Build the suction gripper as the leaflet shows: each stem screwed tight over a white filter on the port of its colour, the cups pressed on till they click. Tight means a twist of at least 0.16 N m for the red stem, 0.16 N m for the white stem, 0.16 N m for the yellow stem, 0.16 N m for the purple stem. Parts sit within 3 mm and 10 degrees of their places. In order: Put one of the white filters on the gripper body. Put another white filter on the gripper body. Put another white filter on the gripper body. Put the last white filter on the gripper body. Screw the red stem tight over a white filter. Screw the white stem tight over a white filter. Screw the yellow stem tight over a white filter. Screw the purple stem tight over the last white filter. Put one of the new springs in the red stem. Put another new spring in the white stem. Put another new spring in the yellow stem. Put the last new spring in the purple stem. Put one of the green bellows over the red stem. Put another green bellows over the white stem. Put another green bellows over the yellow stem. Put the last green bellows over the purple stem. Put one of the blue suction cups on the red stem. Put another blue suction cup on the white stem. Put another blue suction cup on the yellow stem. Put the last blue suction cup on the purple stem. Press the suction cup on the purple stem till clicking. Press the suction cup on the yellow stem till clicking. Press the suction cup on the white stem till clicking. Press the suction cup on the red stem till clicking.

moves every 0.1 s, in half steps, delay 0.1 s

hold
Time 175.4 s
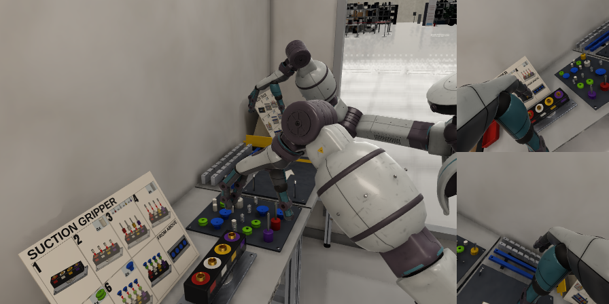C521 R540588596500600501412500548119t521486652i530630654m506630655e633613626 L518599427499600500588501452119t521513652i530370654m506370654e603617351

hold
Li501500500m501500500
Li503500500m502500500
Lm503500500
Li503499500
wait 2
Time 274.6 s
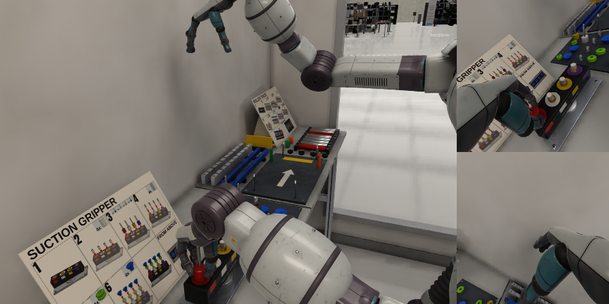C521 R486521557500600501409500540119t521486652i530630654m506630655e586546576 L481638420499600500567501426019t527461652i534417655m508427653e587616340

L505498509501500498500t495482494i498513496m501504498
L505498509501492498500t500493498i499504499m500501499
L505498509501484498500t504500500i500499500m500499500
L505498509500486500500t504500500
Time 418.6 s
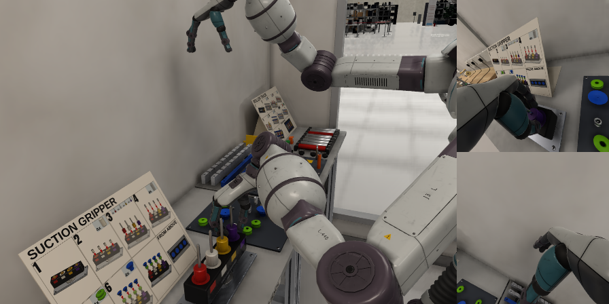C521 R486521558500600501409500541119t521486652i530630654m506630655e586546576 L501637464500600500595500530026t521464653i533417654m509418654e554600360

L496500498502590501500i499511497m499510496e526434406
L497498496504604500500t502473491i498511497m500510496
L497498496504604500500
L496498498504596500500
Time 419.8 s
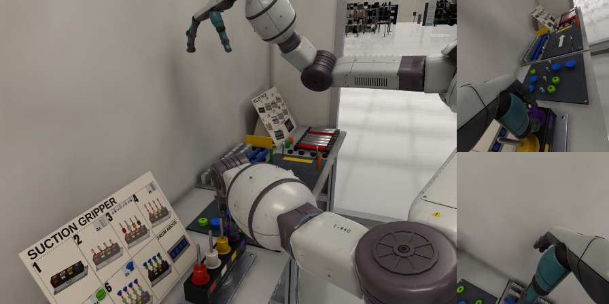C521 R486521557500600501409500541119t521486652i530630654m506630655e586546576 L501637463499600500512500401022t522462653i533419654m508420653e557578340

L503498504501514498500
L501500503499468497500m500499499
L502500501498440499500t500498499i500499500
L502500501499432502500
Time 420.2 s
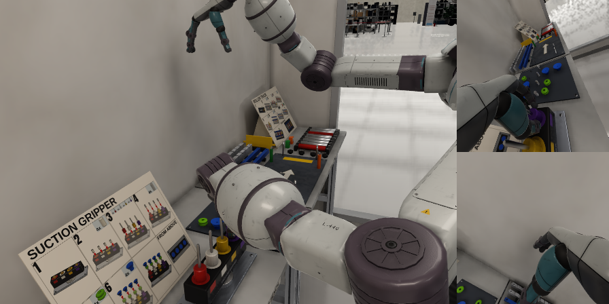C521 R486521558500600501409500541119t521486652i530630654m506630655e586546576 L501637463500600500506500400026t522465653i533418654m508419653e556577341

L502500501499428502500e520504478
L502500501500428500500t501498500i500501500
L499500502499426502500
L497498501499426502500m500501500
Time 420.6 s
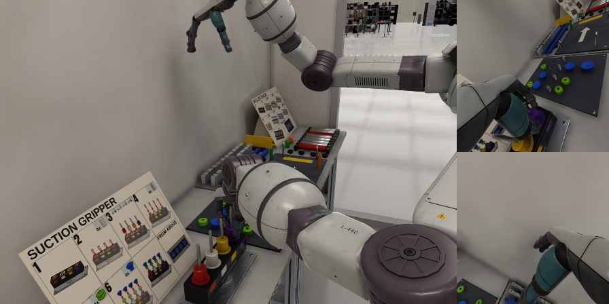C521 R486521558500600501409500541119t521486652i530630654m506630655e586546576 L501637463501600500558499419027t522464653i533417654m508417653e560579337

L499498502501420503500t501498499
L499498502498410504500m500501500
L499500502496402503500t502497499m500501500
L498498504496394503500e468568587
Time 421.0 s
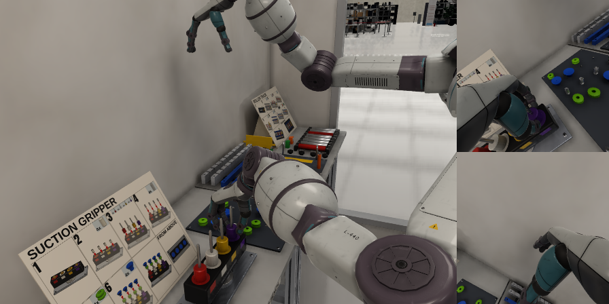C521 R486521557500600501409500541119t521486652i530630654m506630655e586546576 L501637463501600501591499458026t522464652i533417654m508418653e559585341

L498498504496400503500t500502501i500498501m501499502
L499498502496420505500t499503501m501502502
L499498502495448502500
L500500500496472500500m501505500
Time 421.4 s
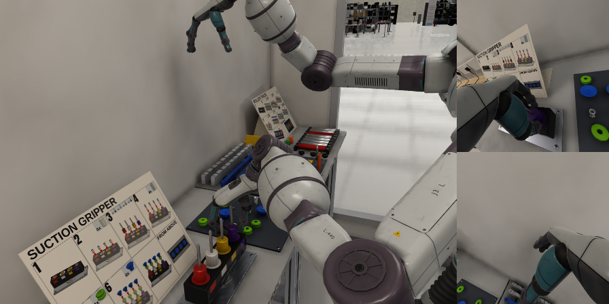C521 R486521558500600501409500541119t521486652i530630654m506630655e586546576 L501637464500600501597499524029t522467653i533416655m509419654e554598358

L498498499497496501500t500496499i500503499m500502499
L500500500499522502500t501485497i499509498m500506497
L500500500499550502500t502478494i499512497m499509496e511462445
L499500497500582500500t501483496i499507498m500507497
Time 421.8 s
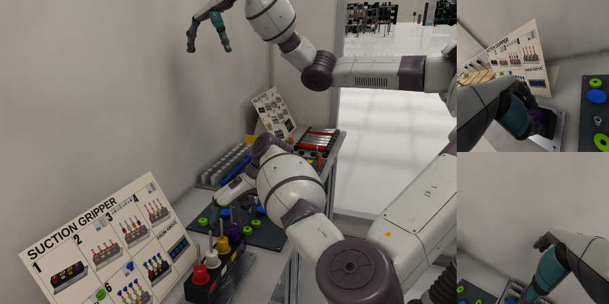C521 R486521558500600501409500540119t521486652i530630654m506630655e586546576 L501637464500600500597500524023t522464653i533420654m509421654e554597357

L499498497503602499500t501482495i499507498m500509496
L499498497504604500500t502479494i499508498m500510496
L499498497504598500500t502477492i499510497m499512495e524434429
L500498500504588500500t502474491i499512496m499513494
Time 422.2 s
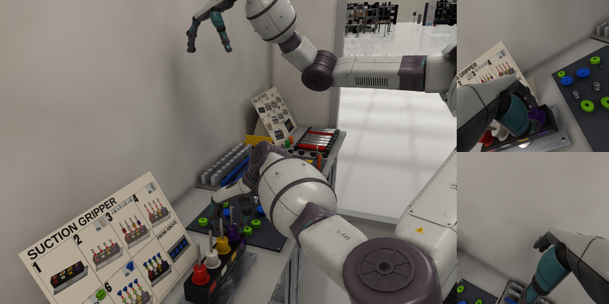C521 R486521557500600501409500540119t521486652i530630654m506630655e586546576 L501637464500600498593500464022t522463653i533420654m509421654e558587344

L500500500505578498500
L500498500504574497500e497458483
L500498500504572497500
L500498500504570497500
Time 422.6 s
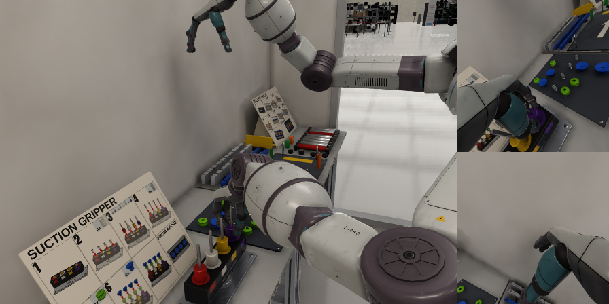C521 R486521557500600501409500541119t521486652i530630654m506630655e586546576 L501637463499600499551499414021t521463652i534420654m509421654e559575337

L502498501503570499500t502479493i498510497m500511495
L502498501503570499500t501491498i499504499m500505498
L502498501501566498500t500501500i500499500m500501500
L502498501501528498500m500499500
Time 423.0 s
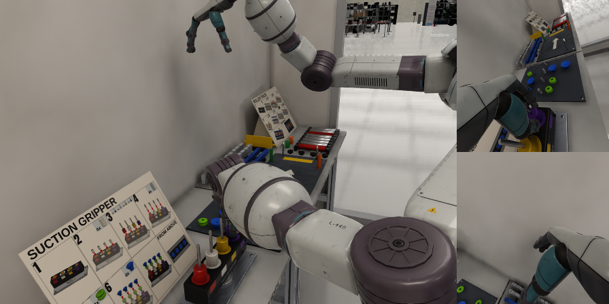C521 R486521558500600501409500541119t521486652i530630654m506630655e586546576 L501638463499600500509500400022t521463652i534420654m509421654e556576340

L502498501501478498500i500499500
L503500499498446499500t501499500m500499500
L503500499497434501500t501500500i500498500m500498500
L500500500499428502500
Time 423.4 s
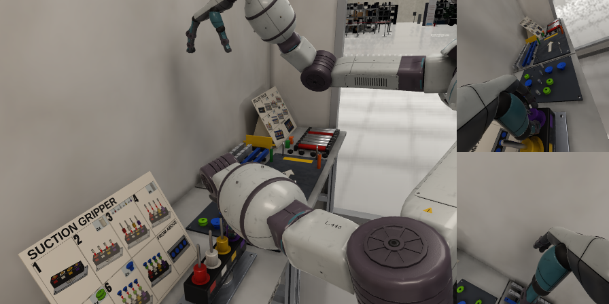C521 R486521558500600501409500540119t521486652i530630654m506630655e586546576 L501637464500600500513500401026t521465653i534419654m509419654e557576340

L500500500499428502500i500499500
L500500500499428502500i500501500
L500500500501426503500i500502500
L500498500501422503500m500501499
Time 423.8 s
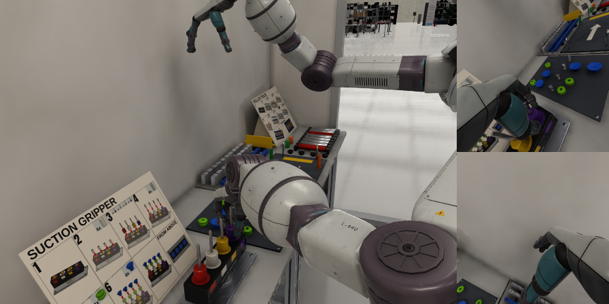C521 R486521558500600501409500541119t521486652i530630654m506630655e586546576 L501637464501600500565499424028t522466653i534418654m509417654e560578337

L500498500498414504500
L497498501498408504500
L496500503496400503500
L497498501496394503500i499499500m500498501
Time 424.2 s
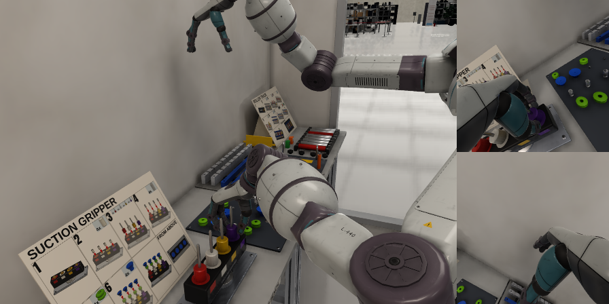C521 R486521557500600501409500541119t521486652i530630654m506630655e586546576 L501637463501600501595499469027t522466653i534418654m509418654e558585343

L501498503496408503500t500495499i499501500m500501500e468558593
L501498503495434502500t501484496i499506498m500506498
L499498502495464502500t503474492i499512497m499511496
L497498501496486503500t504473491i498513496m499511496
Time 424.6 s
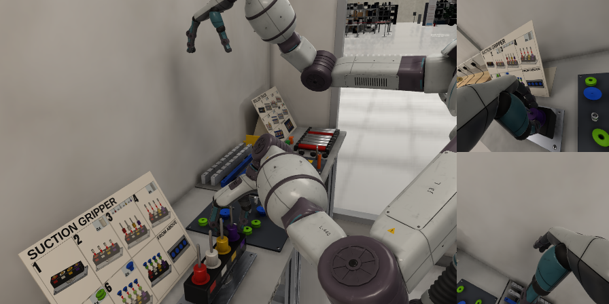C521 R486521558500600501409500541119t521486652i530630654m506630655e586546576 L501637464501600501595499531025t520464652i533418654m509419653e553597359

Li498513497
hold
L496496498499502502500i498514496
L496498498499516502500
